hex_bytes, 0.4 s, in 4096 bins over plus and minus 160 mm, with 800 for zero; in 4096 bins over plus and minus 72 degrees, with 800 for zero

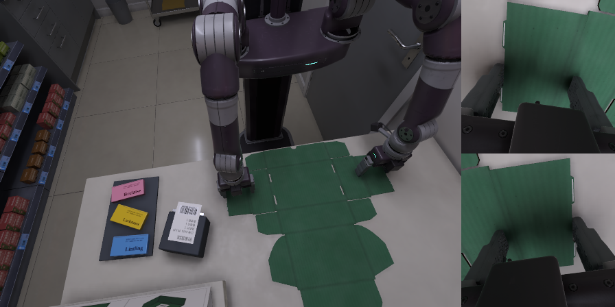R -38 730 270, 5 100 -1, -99 5 -14, 85. L 419 730 330, -5 100 -3, -99 -5 -12, 85. Base. Camera 1605, -8 87 50, 100 9 0

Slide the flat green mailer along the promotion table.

4787BD8098008008001B44757B77FB8008008001A1800800800
